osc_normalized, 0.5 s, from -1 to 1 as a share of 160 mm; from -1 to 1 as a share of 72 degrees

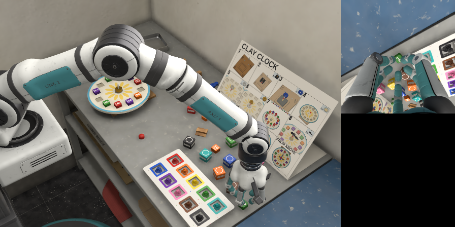R 549 -417 840, 1 0 -100, -11 99 0, 30, tips 0 -23 147, 22 -7 146, 13 18 147, -13 19 147, -21 -7 147. Base. Camera -1 -877 1838, 39 61 -69, 82 -57 -3

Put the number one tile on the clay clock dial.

[0.004, -0.012, 0.027, -0.001, 0.000, -0.286, 0.50, 0.000, -0.007, 0.000, 0.007, -0.003, -0.003, 0.000, 0.000, 0.000, -0.003, 0.006, -0.003, -0.006, -0.003, -0.003, 0.000, 0.000, 0.000]
